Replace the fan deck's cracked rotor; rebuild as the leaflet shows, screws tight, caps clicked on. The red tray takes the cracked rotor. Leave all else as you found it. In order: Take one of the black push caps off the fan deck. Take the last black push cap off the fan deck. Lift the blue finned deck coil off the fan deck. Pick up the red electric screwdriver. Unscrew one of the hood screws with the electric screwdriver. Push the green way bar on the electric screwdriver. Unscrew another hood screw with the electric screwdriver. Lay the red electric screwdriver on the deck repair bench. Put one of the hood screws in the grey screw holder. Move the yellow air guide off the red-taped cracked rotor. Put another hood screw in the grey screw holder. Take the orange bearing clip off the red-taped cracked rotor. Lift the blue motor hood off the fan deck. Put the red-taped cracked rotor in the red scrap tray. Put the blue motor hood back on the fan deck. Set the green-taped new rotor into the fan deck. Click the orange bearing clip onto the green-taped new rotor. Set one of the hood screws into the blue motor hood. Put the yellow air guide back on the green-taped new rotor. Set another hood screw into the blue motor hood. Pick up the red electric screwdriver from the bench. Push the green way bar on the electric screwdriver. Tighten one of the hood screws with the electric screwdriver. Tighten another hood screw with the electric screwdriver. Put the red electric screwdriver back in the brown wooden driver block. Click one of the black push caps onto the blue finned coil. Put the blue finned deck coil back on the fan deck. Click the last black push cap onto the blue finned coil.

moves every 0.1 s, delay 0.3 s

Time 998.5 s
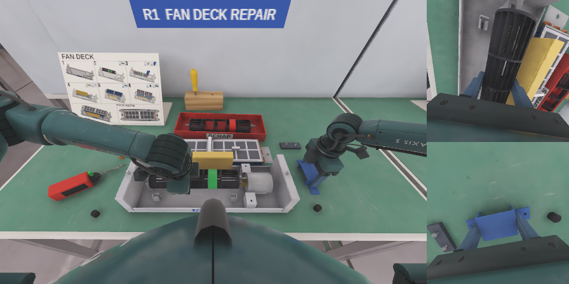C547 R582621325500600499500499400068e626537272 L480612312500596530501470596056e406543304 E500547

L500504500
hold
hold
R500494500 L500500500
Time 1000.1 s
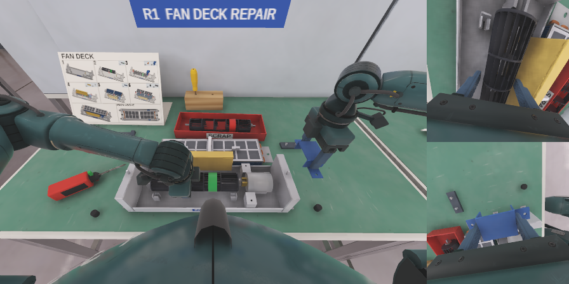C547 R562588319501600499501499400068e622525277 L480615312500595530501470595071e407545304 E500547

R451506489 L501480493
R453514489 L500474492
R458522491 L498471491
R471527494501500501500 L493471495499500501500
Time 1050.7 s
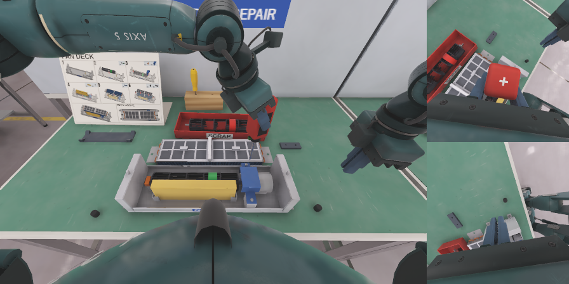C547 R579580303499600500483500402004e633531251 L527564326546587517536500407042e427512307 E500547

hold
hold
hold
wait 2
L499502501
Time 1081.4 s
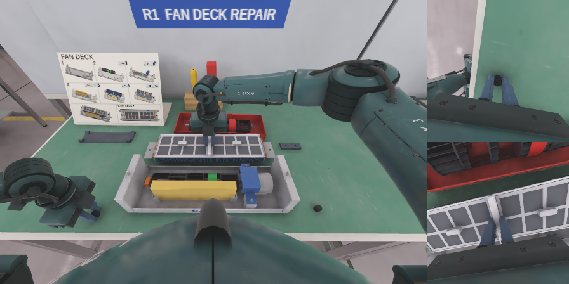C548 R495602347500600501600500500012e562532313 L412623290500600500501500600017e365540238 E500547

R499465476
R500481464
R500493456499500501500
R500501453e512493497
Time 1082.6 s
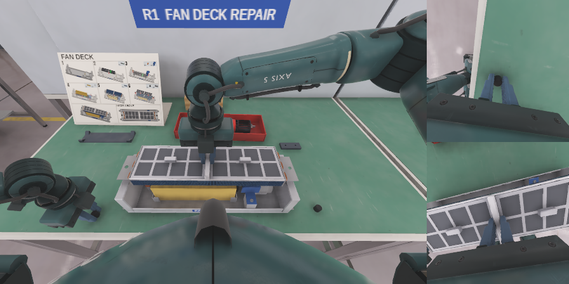C547 R496585311499600501600501500012e571518310 L412623290500600500501500600017e365540238 E500547

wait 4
R500498499500499501500
R501500498
R501505498
R501509499
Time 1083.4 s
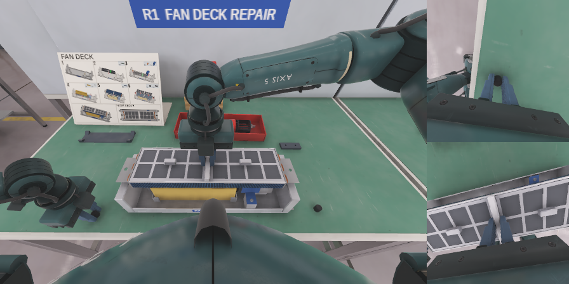C547 R496586311499600500600501500012e571519310 L412623290500600500501500600017e365540238 E500547

R501510500499500500500
R502510500
R501507500
hold
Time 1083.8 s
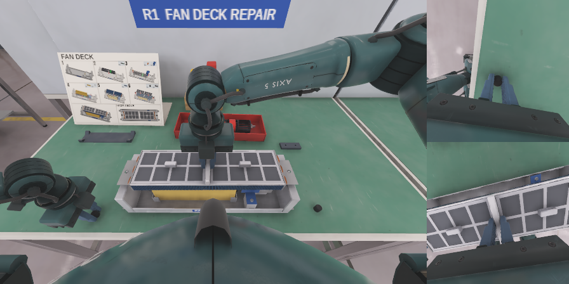C547 R496589310497600500600503501012e572521310 L413623290500600500501500600017e365540238 E500547

hold
R500498499 L500497500
R500499499500500500516 L500493500
L500486500
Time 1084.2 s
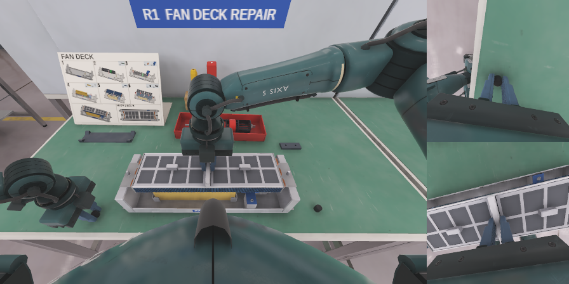C547 R496591310499600500600501501012e571521311 L413623290500600500501500600017e365540238 E500547

L501479501
L504473504
L509468507
L517466513
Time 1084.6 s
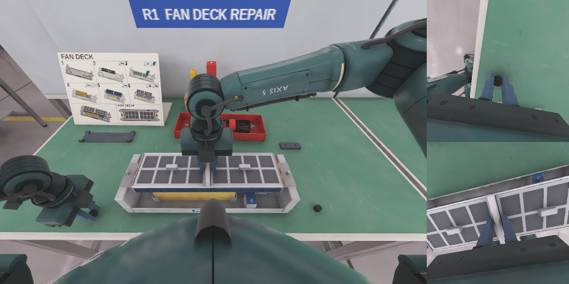C547 R496591310499600500600501501028e570521311 L412619290500600500501500600017e365541235 E500547

L524467518
L528470522499500500500
L530473524
R500497500 L530477524
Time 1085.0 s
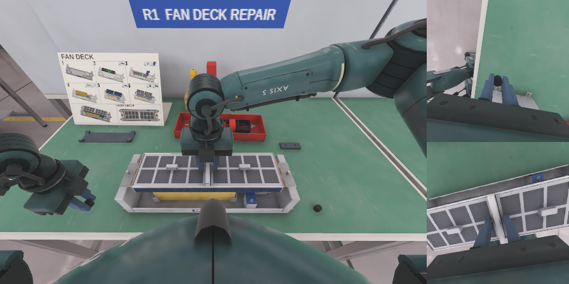C547 R496591310499600500600501501028e570521311 L419603296500600500500500600017e366537244 E500547

R500492500 L529480523500500499500
R500485500 L525486520
R501479500 L520493516
R508477499500504500500 L512500510
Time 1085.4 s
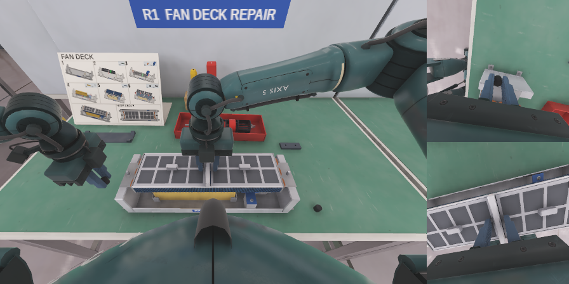C547 R496589310499600500600501501028e570521311 L432593306500600499500501600017e371528263 E500547

R517480497500510500500 L505504505
R531487494500517500500 L501504501
R543496492499524500512e542493484 L500502500
R550503490499527500500e547497480
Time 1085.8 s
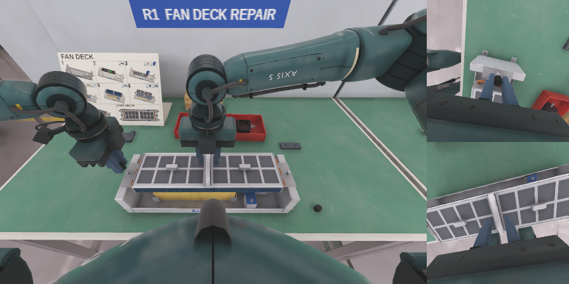C547 R498581310499600500600501496028e575516308 L438591311500600500500500600017e375526271 E500547

R551506490500528500500e548501476
R551509490500529500500e549504472
R551511490499528500500
R551512491499528499500
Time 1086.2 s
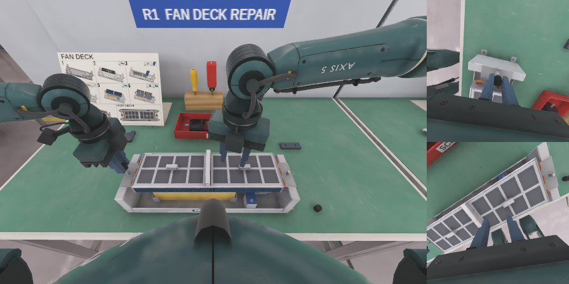C547 R517580306499600500592501461040e595515300 L438592311500600500500500600017e375526271 E500547

R551513491499528499500
R550514490500527499500
R550516490500527499500
R548518491500526499500
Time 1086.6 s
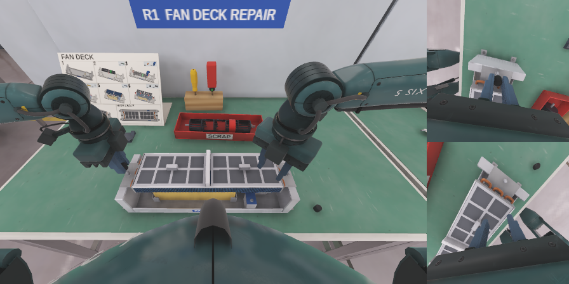C547 R540585302499600500567501426040e616520284 L438592311500600500500500600017e375526271 E500547

R547521491499526499500
R545526491499524499500
R540530492500521499500
R529530494500516500500
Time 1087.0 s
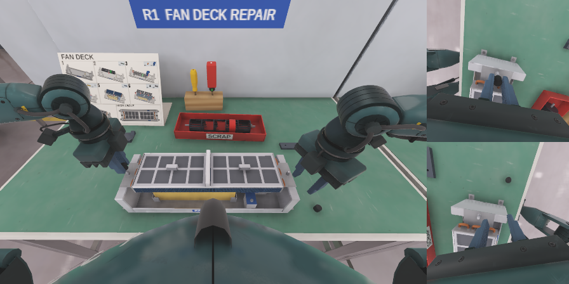C547 R561592299499600501532501405040e630530263 L438592311500600500500500600017e375526271 E500547

R518529497500510500500
R509522499500505499500
R503514499
hold
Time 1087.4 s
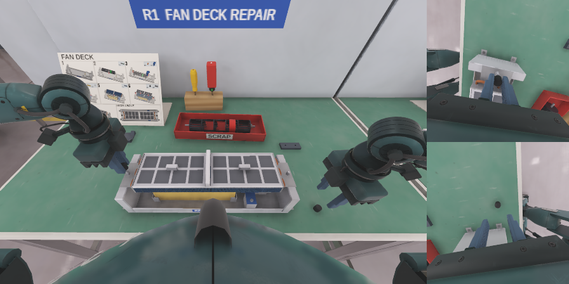C547 R577607296499600500502500400040e634537249 L438592311500600500500500600017e375526271 E500547

R500501500
hold
hold
hold
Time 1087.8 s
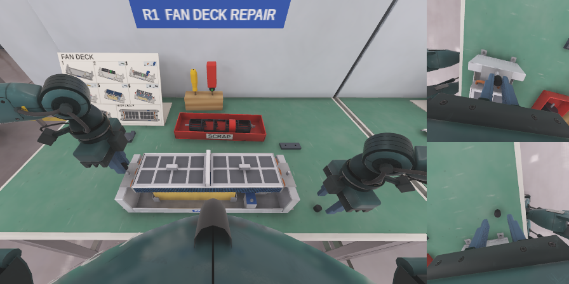C547 R578610296500600500501500400040e634537249 L438592311500600500500500600017e375526271 E500547

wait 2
R500504500 L500504500
R500508500 L499508500
R500514500 L499512500
R500519500 L500513500
R500519500 L500512500
R500517500 L500511500
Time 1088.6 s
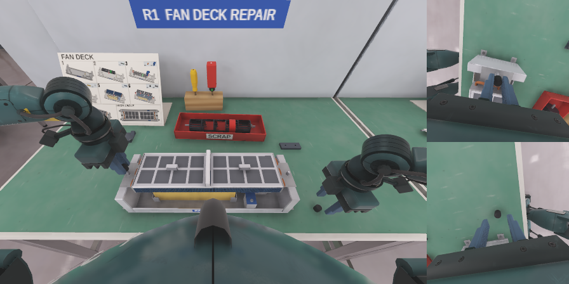C547 R578613296500600500501500400040e634538250 L438595311500600500500500600017e375527271 E500547

R500512500 L500509500
R500507500 L500507500
R500504500 L500507500499500500500
hold
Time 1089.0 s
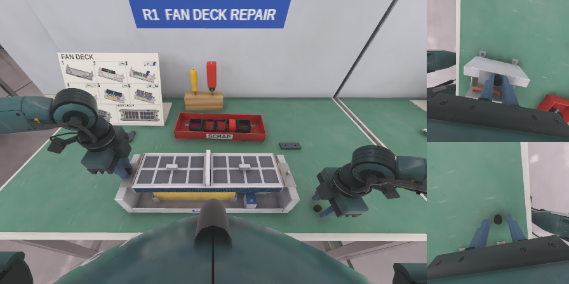C547 R578621296500600500501500400040e633539253 L438599311500600500500500600017e375529272 E500547

hold
R500499501500500500460
hold
hold
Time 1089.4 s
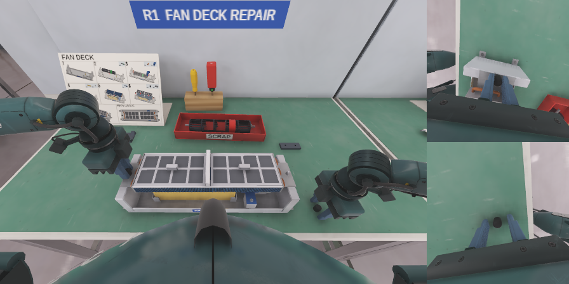C547 R578622296500600500501500400040e633539253 L438599311500600500501500600017e375529273 E500547

hold
hold
hold
hold
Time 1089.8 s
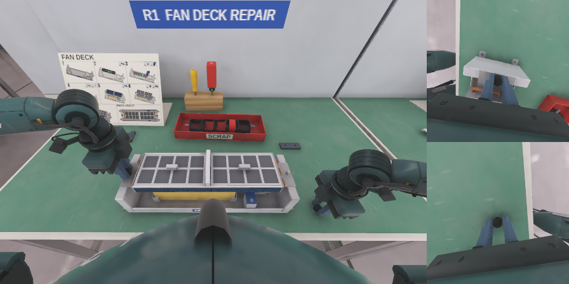C547 R578622296500600500501500400018e633539253 L438599311500600499501501600017e375529273 E500547

L500505500
L500502500
L500499500
L500497500
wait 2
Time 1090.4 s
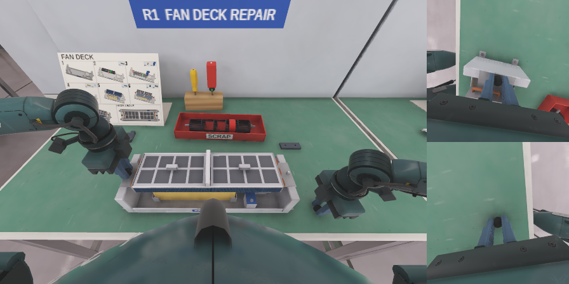C547 R578622296500600500501500400017e633539253 L438599311500600499501501600017e375528272 E500547

R500497500 L500498500
R500493500 L500500500500500500517
R500487500
R499480501
R494470504
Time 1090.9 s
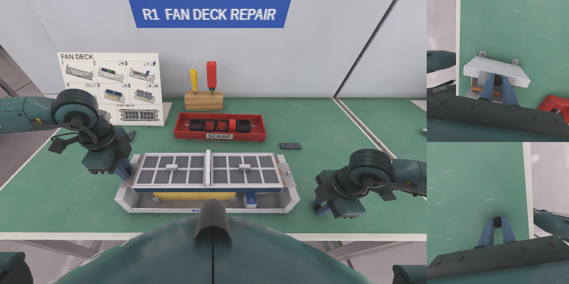C547 R578621296500600500501500400017e633539252 L438599311500600499500501600018e375529272 E500547

R488463508
R478461514
R469463519e489482539
R465467522e484478545
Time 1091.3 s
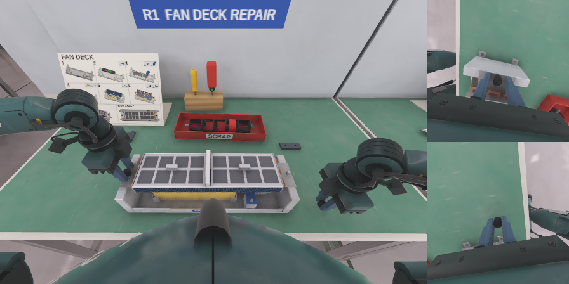C547 R575608298500600500501500400017e633537252 L438599311500600499500501600034e375529272 E500547

R464470523e479479545 L500500500
R468478520e478482538 L500496500
R473487516e482488529 L500491500
R483497510 L500486500
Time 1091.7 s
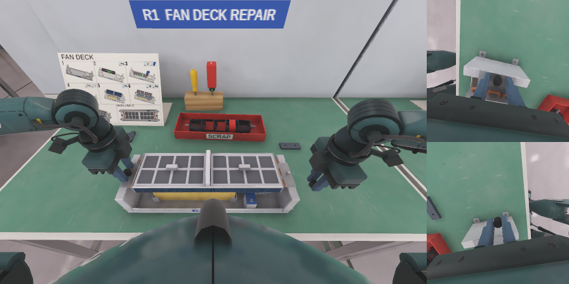C547 R563595305500600500501500400017e626529271 L438600311500600499500501600034e375529272 E500547

R492504505 L500481499
R498505502 L498480496
L494481491
R500500500 L489479486
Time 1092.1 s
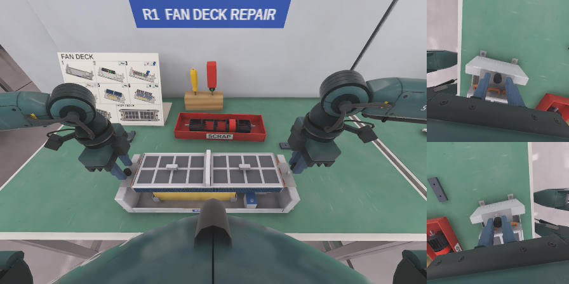C547 R553590311500600500501500400017e620525280 L438595311500600499500501600034e375527271 E500547

L486478481500500500536
L487480481
L488483484
L491488489500500501500
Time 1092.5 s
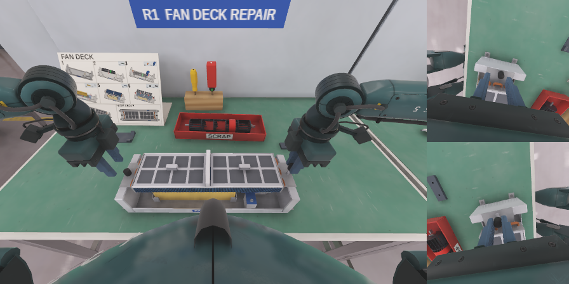C547 R553591311500600500501500400017e620526280 L434585306500600499500501600034e371527263 E500547

L495493493
L498497497
L499499499
hold
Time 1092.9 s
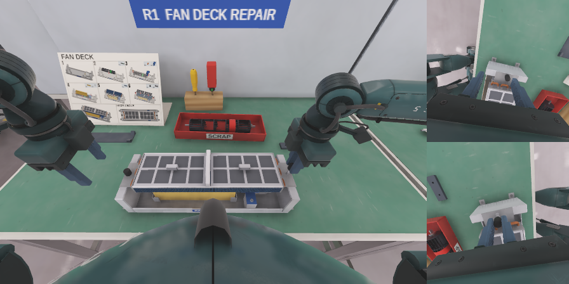C547 R553591311500600500501500400017e620526280 L430579300500600500500500600068e369528256 E500547

hold
R500504500
R500509500500501500500
R500513500
R500514500
